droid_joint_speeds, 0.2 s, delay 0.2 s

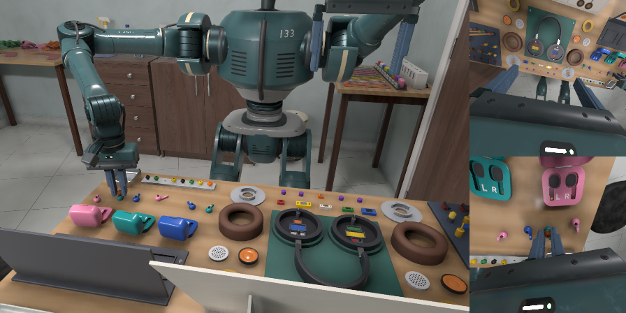R joints 102 61 -121 107 -90 69 -151, 427 -314 828, -1 -1 -100, 26 -96 1, 13. L joints 136 26 -118 73 -50 98 -141, 494 175 1168, 0 0 -100, 0 -100 0, 110. Torso joints 345. Base. Camera 1017 75 1268, -87 -15 -47, -17 99 1

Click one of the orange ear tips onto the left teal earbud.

[-0.10, -0.04, -0.02, -0.06, -0.04, -0.09, -0.01, 0.95, -0.01, -0.02, 0.00, -0.02, 0.00, 0.00, -0.01, 0.00, 0.000, 0.000, 0.000, 0.00]
